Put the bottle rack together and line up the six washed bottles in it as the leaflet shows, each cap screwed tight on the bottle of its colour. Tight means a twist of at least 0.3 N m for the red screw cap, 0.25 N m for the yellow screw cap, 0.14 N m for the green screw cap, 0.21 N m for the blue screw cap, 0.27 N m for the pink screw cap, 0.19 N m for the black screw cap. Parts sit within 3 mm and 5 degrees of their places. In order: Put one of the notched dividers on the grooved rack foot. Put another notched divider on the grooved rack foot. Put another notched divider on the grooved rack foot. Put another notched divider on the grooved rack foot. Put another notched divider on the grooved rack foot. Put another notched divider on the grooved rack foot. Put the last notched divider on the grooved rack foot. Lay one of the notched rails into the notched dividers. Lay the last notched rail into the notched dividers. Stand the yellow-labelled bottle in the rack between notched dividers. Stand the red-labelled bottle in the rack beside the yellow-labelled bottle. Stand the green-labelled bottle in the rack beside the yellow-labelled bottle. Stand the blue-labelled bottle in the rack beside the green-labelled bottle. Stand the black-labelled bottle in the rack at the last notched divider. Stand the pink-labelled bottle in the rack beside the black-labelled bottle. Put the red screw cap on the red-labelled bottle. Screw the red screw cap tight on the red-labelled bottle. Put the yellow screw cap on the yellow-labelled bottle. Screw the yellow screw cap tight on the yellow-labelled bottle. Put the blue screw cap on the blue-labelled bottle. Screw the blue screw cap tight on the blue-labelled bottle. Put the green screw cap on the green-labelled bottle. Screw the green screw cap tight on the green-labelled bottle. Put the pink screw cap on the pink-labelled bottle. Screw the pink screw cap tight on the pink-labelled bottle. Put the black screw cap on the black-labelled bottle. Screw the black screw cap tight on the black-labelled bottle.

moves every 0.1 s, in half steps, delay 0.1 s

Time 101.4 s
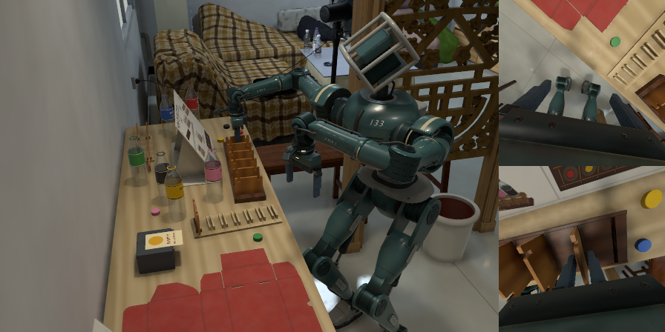C529 R478728719499600500486500599022e549665744 L534694563499600500439500579110e593650517

R500482500e500504500
R501462502e500506500
R500434500e500504500
R502412499
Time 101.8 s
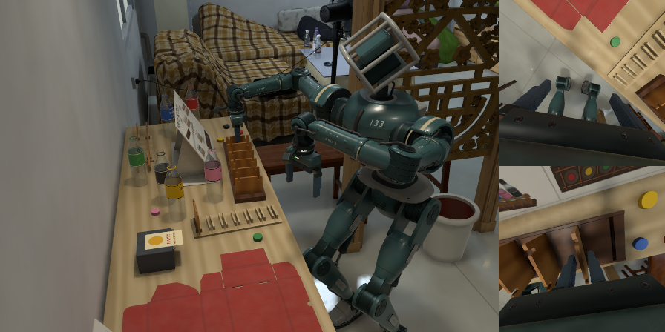C529 R478720719499600500486500599022e549666744 L534694563499600500439500579110e593649517

R502404499
R500408500
R500428500e488480495
R500452500e493472495
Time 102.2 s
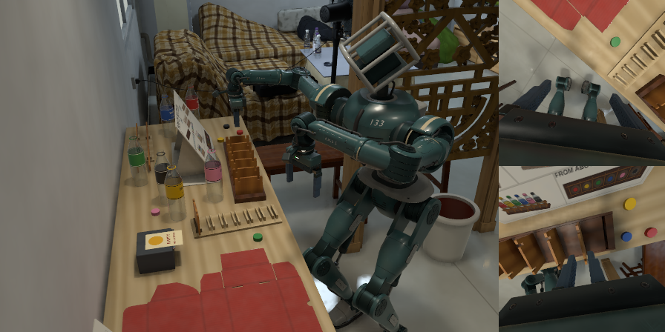C529 R478701719499600500486500599022e547664743 L534694563500600500439500579110e593650517

R500476500
R500492500
hold
hold
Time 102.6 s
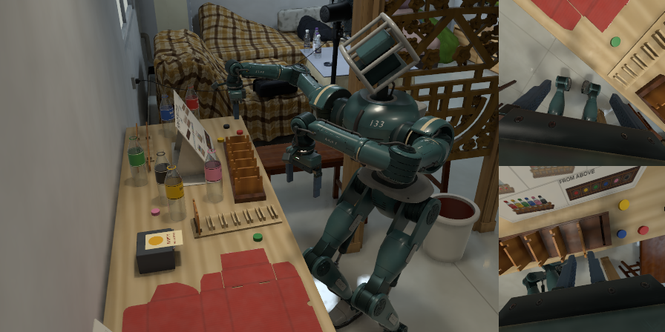C529 R478698719499600500486500599022e547661743 L534694563499600500439500579110e593650517

hold
B501504500
B504511500
B509519501
B512526502
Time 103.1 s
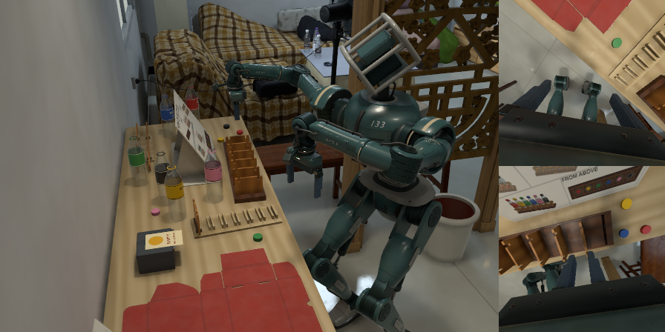C529 R479698713499600500486500599022e548661739 L536694557499600500439500579110e594650513

B514530502
B515533501
B515533501
B514531502
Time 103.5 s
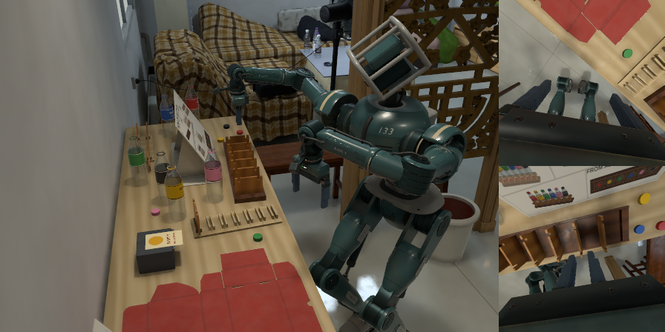C529 R482698699499600500486500599022e551661724 L539694543499600500438500579110e598650498

B512527502
B509521501
B506514500
hold
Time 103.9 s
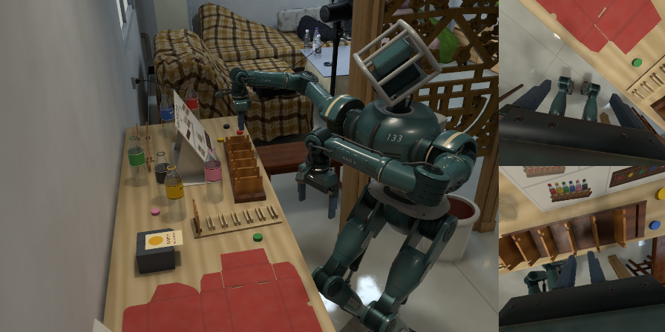C529 R484698689499600500485500599022e553661714 L542694533499600500438500579110e601650488

hold
hold
hold
hold
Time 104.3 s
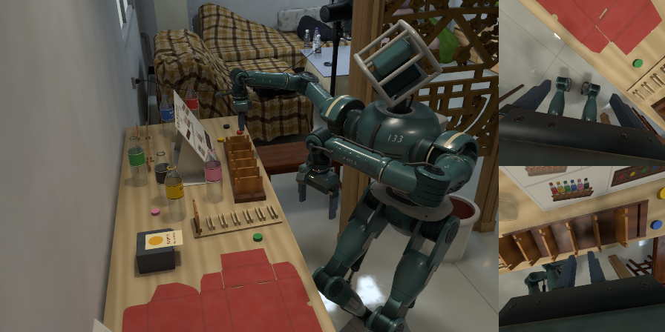C529 R484698689499600500485500599022e553661714 L542694533499600500438500579110e601650488

hold
hold
R494502481e492492497
R490504458500504500500e483486493
R491508429503514500500
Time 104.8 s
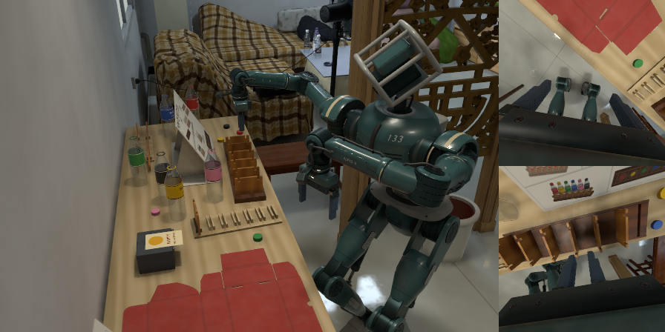C529 R483699685499600500486500599022e551660713 L542694533499600500438500579110e601650488

R495510409504524502500
R502512400505532503500
R511510400505538503500
R519510401505540503500
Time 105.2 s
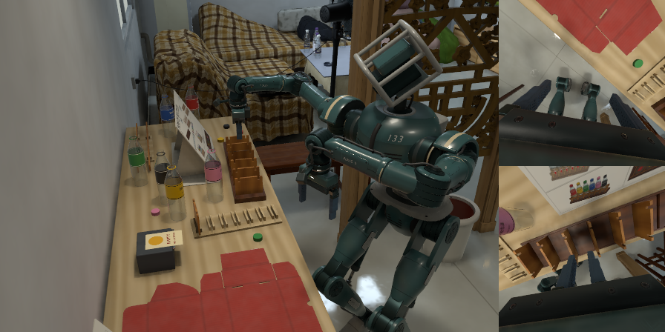C529 R483701667498600504504496600022e541661709 L542694533499600500438500579110e601650488

R524510402505540503500
R521510402507538505500
R514508400507538505500
R501506398507540505500
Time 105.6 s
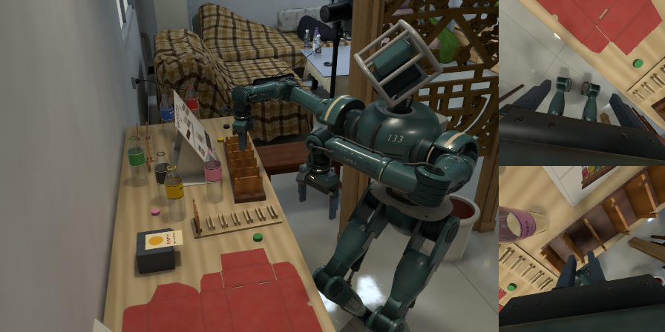C529 R487703644497599510535492593022e527666701 L542694533499600500438500579110e601650488

R488506399505540506500
R474502403505538506500e420526408
R462500408505538506500e431502406
R451498410505538509500e441484408
